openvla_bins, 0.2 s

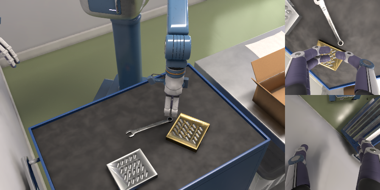R -522 -129 1098, 2 71 71, 96 18 -20, 126, tips 0 -75 146, 12 74 147, -12 74 147. L 96 52 1015, -2 80 60, 17 -59 79, 11, tips 0 15 130, 12 -13 130, -12 -13 131. Camera 839, -2 -70 -71

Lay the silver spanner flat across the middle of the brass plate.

128 128 128 128 128 128 255 128 128 128 128 128 128 128 128 128 115 128 128 132 111 110 66 128 131 128 128 125 128 128 125 128
